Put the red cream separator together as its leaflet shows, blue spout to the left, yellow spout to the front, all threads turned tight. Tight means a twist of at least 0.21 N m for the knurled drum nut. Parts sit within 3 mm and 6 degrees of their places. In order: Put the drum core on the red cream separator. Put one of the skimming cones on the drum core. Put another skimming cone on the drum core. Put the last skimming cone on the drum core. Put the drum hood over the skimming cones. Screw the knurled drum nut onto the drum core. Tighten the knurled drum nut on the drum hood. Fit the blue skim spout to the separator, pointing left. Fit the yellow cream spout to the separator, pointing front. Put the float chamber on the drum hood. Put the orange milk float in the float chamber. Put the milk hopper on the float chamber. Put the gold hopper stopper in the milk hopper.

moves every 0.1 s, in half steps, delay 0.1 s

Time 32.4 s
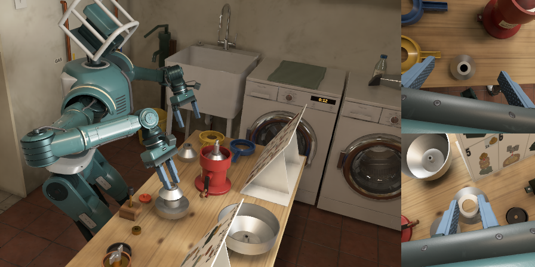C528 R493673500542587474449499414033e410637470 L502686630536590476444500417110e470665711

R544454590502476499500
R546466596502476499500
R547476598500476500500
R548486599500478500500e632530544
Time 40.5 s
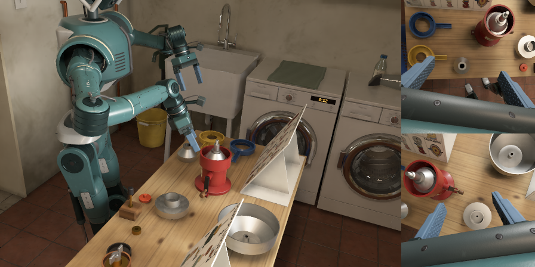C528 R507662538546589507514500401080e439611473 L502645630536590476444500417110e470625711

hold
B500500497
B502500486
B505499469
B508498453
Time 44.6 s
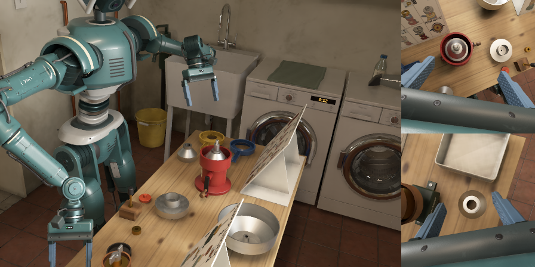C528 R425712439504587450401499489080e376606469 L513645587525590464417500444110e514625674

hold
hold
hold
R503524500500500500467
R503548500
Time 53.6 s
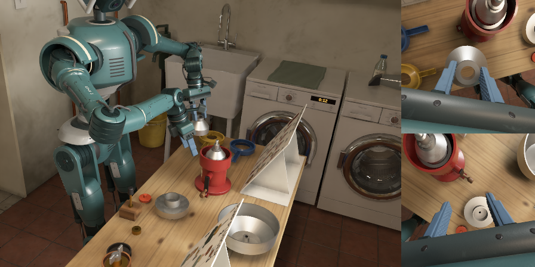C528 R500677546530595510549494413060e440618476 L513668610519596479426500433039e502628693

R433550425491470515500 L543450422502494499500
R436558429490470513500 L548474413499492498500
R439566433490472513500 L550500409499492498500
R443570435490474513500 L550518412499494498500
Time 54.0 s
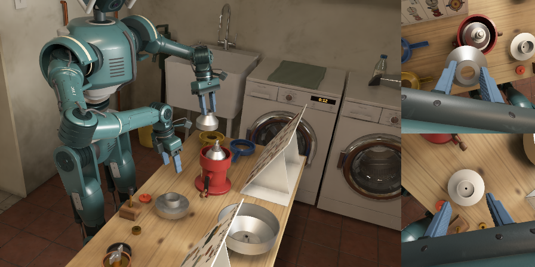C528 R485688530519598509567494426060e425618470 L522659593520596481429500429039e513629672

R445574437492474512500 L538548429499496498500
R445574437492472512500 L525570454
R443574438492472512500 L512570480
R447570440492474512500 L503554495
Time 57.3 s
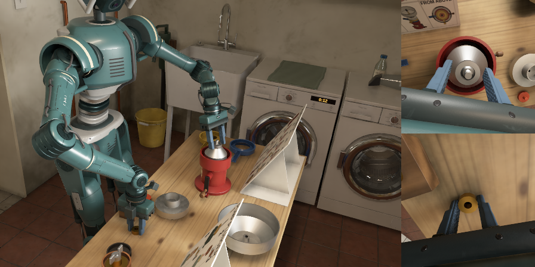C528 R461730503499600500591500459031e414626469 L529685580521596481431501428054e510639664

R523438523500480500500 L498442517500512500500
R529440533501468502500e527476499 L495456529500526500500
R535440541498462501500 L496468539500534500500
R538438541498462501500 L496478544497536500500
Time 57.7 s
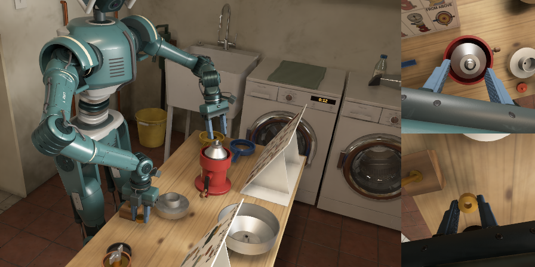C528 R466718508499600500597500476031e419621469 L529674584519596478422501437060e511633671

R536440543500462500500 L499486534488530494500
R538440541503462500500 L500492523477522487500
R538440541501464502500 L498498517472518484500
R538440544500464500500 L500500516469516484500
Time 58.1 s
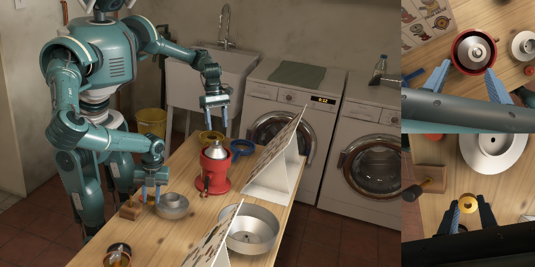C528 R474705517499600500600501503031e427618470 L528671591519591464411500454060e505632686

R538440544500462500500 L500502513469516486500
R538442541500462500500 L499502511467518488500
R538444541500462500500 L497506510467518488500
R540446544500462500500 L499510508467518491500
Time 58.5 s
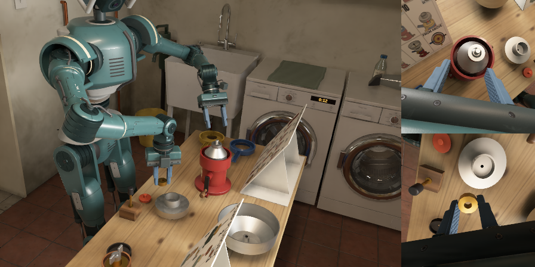C528 R483692526500600500595500531031e437613474 L528671594522578442406501466060e496630699

R539450546500462500500 L498512507467518491500
R540456547500464500500e551476529 L497514505465516492500
R538464544500466500500e552476533 L495514504469516494500
R538468541500468500500 L498512504471516495500
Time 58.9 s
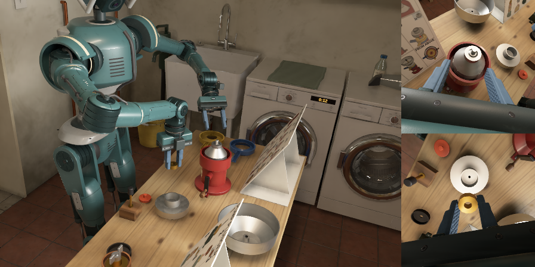C528 R491682536500600500583500555031e448608480 L527674595518561422402500478060e489628706

R538474541501468502500 L498514504471514495500
R539476543503468500500 L500512503471510495500
R539480546502468499500 L498514504469508494500
R543484550499466498500 L498514507465506495500
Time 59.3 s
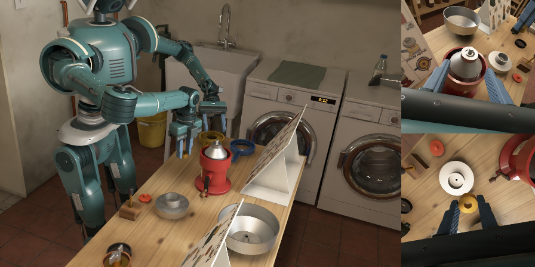C528 R500677545499600501568500574031e457606487 L527677596511543410401499487060e484634708

R548488554500464500500 L498514507463502496500
R550492557500464500500 L499512508465500495500
R550496557502464499500 L499512508471500495500
R550500560502462499500 L499510506479500496500
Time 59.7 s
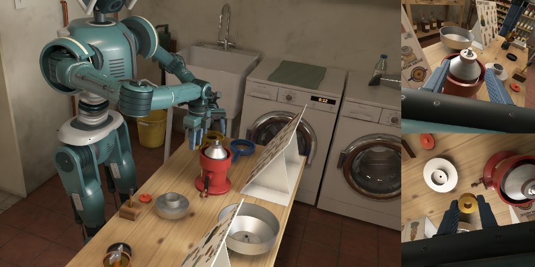C528 R510674557499600500546500589031e467606500 L527680598511518402401500489060e471650704

R551504561502462499500 L500504503488498497500
R554506562499462498500
R553508560499464498500
R549508555502466499500
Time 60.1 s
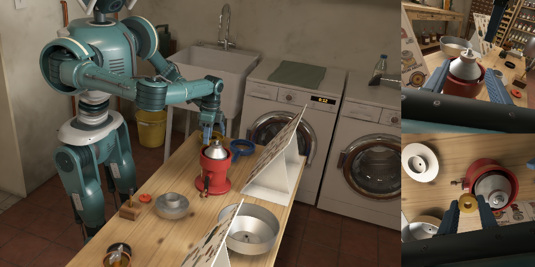C528 R521675570499600500519500598031e475608516 L526681598512510401401500488060e468654702

R540506547502472499500
R528504532500480497500
R516502518499488498500
R508500507500494500500
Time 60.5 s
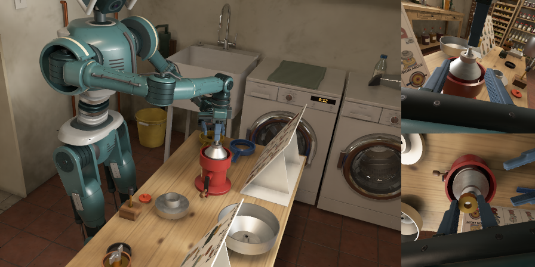C528 R529676578500600500501500600031e478610526 L526681598512511401401500488060e469654703

hold
hold
R499510498
R499520498
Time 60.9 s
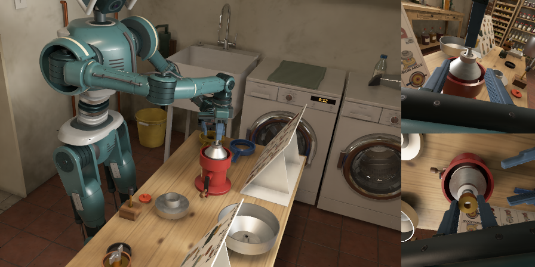C528 R530677579500600500499500600031e478610526 L526681598512511401401500488060e469654703

R500522500
R498518501
R498512501
hold
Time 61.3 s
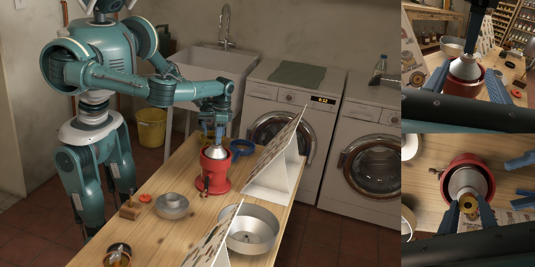C528 R529681579500600500499500600031e478612526 L526681598512511401401500488060e469654703

hold
R500498500
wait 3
R500496500
hold
hold
R500502500
R499506498500508500500
R499508498500544500500
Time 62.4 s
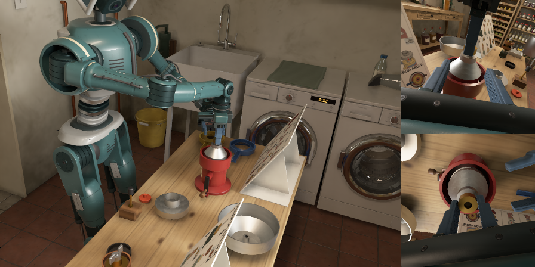C528 R529681579500600500500500600031e477612526 L526681598512511401401500488060e469654703

R499506498500584500500
R498506501500606500500
R500506500500610500500
R500506500500610500500
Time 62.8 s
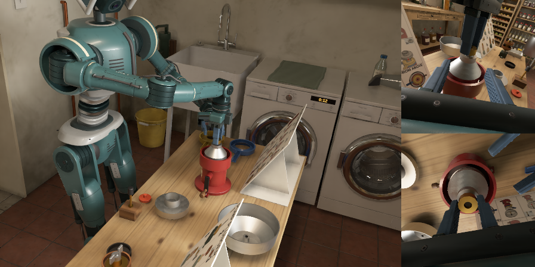C528 R529681579500600500557500582031e477612526 L526681598512511401401500488060e469654702

R500506500500610500500
R500506500500612500500
R500506500500612500500
R500506500500610500500
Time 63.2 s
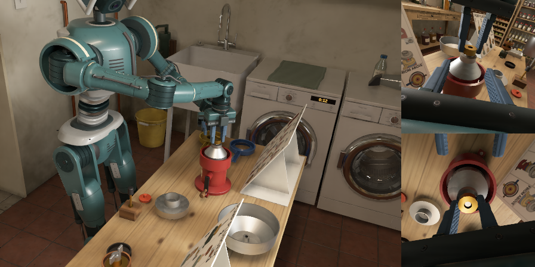C528 R529681579500600500599500517031e477613526 L526681598512511401401500488060e469654703

R501506502500610500500
R501506502500610500500
R500506500500610500500
R500506500500610500500
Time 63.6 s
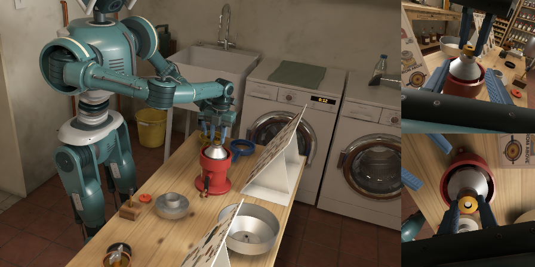C528 R529682579500600500581500441031e477613526 L526681598512511401401500488060e469654703

R500506500500610500500
R500506500500610500500
R502506499500610500500
R502506499500612500500
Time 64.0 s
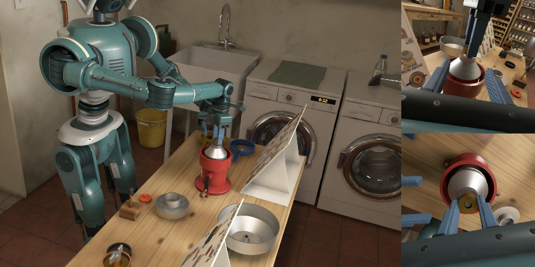C528 R529682579500600501514501401031e477614526 L526681598512511401401500488060e469654703

R502504499498612501500
R502504499498610501500
R502504499500610500500
R500504500499610498500
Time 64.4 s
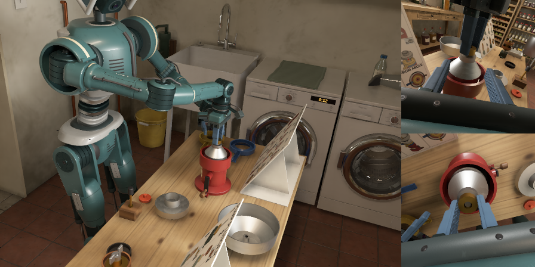C528 R529682579500600501438500421031e477615526 L526681598512511401401500488060e469654703

R500504500498610501500
R500504500498610501500
R500504497500608500500
R499504498500610500500
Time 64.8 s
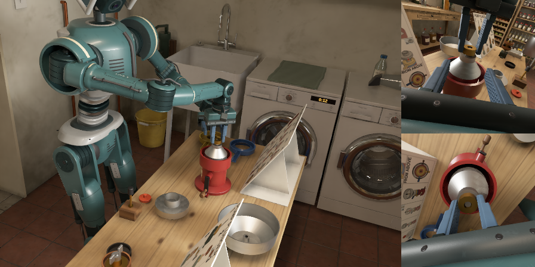C528 R529682579500600500401500490031e477615526 L526681598512511401401500488060e469654703

R499504498500604500500
R500504500500564500500
R500504500500524500500
hold
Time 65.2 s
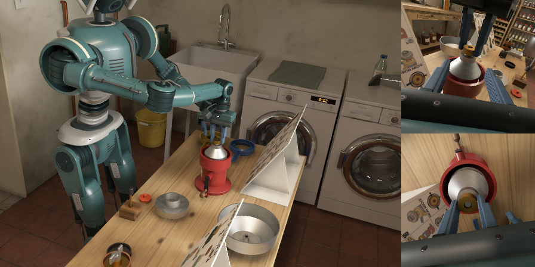C528 R529682579500600500411500546031e477616526 L526681598512511401401500488060e469654703

hold
R499502498500498500511
R499500498500492500500
R499500498500456500500
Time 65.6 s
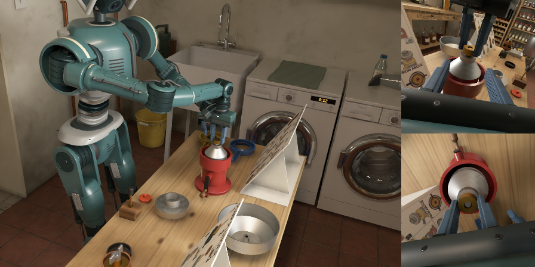C528 R529682579500600500412500547036e477616526 L526681598512511401401500488060e469654703

R500500500500418500500
R500500500500398500500
R500500500500394500500
R500500500500392500500
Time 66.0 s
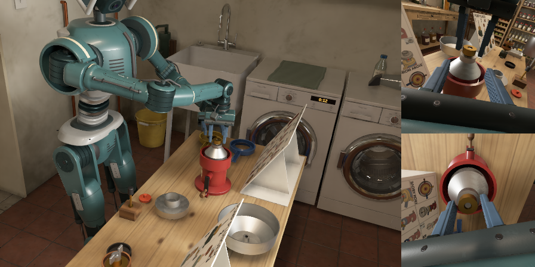C528 R529682579500600500401500490042e477615526 L526681598512511401401500488060e469654703

R500500500500392500500
R500500500500394500500
R500500500500396500500
R500500500500394500500
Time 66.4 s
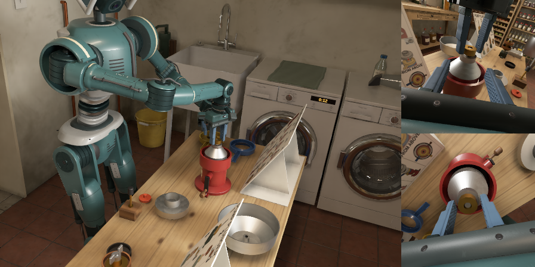C528 R529682579500600500437500423042e477614526 L526681598512511401401500488060e469654703

R500500500500394500500
R500500500502394499500
R500500500502394499500
R500500500500394500500
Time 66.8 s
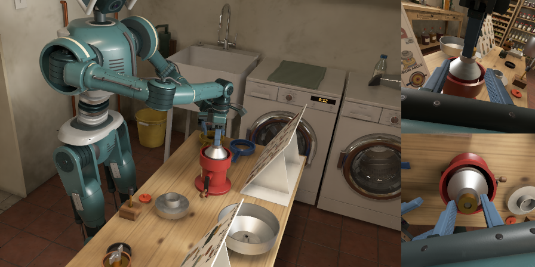C528 R529682579500600501509500400042e477614526 L526681598512511401401500488060e469654703

R500500500500392500500
R500500500500394500500
R500502500500394500500
R500502500500394500500
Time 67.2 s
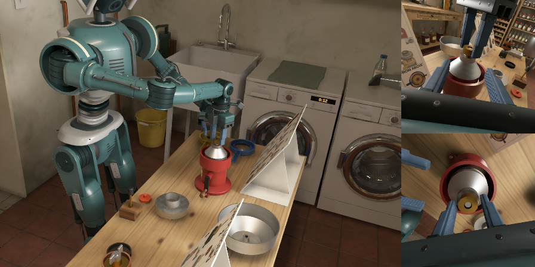C528 R529682579500600500577500436042e477613526 L526681598512511401401500488060e469654703

R500500500500394500500
R500500500500394500500
R500500500500394500500
R500500500501394502500
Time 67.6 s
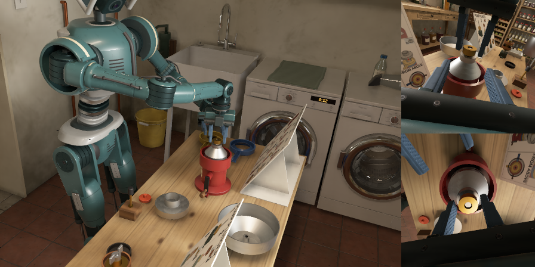C528 R529682579500600500600500509042e477613526 L526681598512511401401500488060e469654703

R500500500501394502500
R500500500500394500500
R500500500502394499500
R500500500502394499500
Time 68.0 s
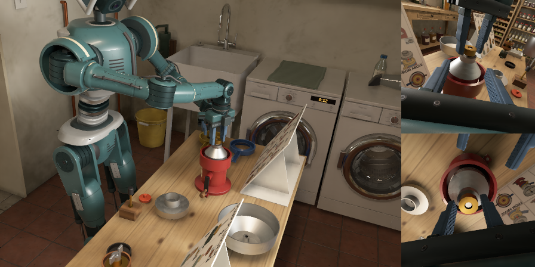C528 R529682579500600500565500576042e477613526 L526681598512511401401500488060e469654703

R500500500500394500500
R500500500500396500500
R500500500500396500500
R500500500500394500500
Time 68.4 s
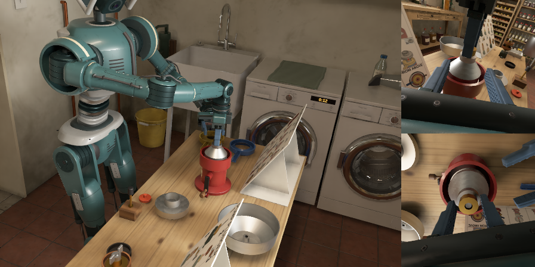C528 R529682579500600500493500600042e477612526 L526681598512511401401500488060e469654703

R500500500500400500500
R500500500500436500500
hold
hold
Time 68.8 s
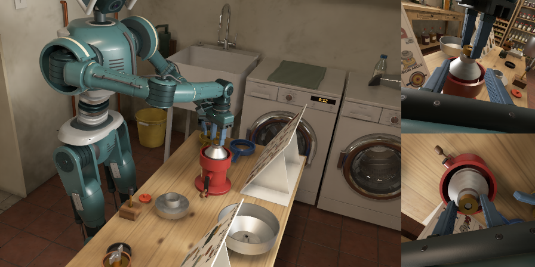C528 R529682579500600500440500580042e477612526 L526681598512511401401500488060e469654703

hold
R500500500500500500479
hold
hold
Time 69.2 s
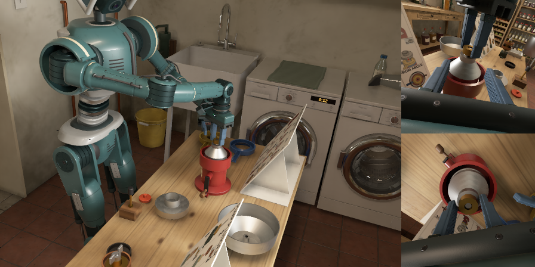C528 R529682579500600500440500580032e477612526 L526681598512511401401500488060e469654703

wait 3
R500502500
R500504500
R501506502500524500500
R501506502500566500500
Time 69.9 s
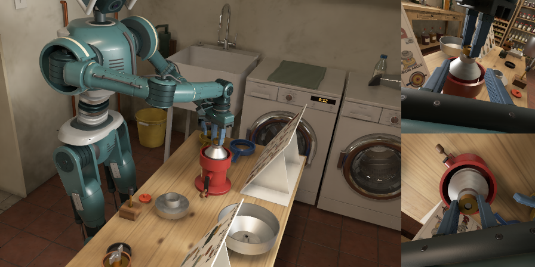C528 R529682579500600500445500583031e478612526 L526681598512511401401500488060e469654703

R500506500500596500500
R502506499500606500500
R502506499500606500500
R502506499500608500500
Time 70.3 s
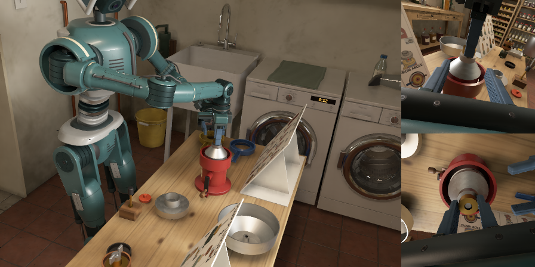C528 R529682579500600500514500599031e477613526 L526681598512511401401500488060e469654703

R502506499500608500500
R502506499500608500500
R502506499498608501500
R502506499498608501500
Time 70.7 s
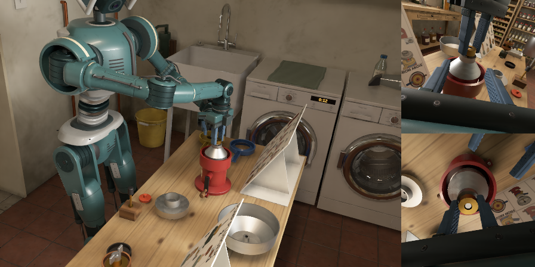C528 R529682579500600501579500561031e477613526 L526681598512511401401500488060e469654703

R500506497500608500500
R500506497500608500500
R500506497498608501500
R499506498498608501500
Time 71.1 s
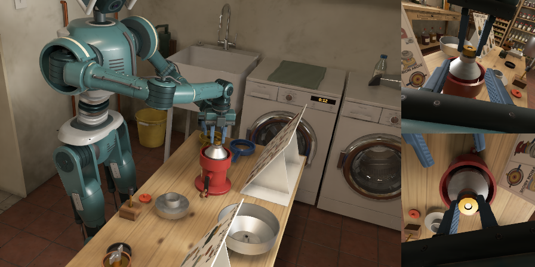C528 R529682579500600501599500487031e477613526 L526681598512511401401500488060e469654703

R499506498498608501500
R499506498498608501500
R499506498498608501500
R499504498498608501500
